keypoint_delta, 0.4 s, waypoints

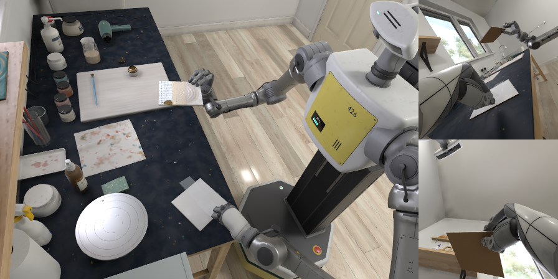R 11 662 817, -50 -37 -78, 28 -92 25, 0, tips 17 40 134, 25 57 136, 6 54 135, -11 52 131. L 114 894 420, -42 77 47, 59 63 -50, 0, tips 17 -43 135, 18 -56 136, 7 -49 68, -11 -47 60. Camera 927, 7 76 64, 100 -9 0

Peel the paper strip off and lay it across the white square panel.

R500500500500500500500500500t493520492i497487494m500493496r500497499 L500500500512512490488487510t497518498i498479499m500502508r500504511
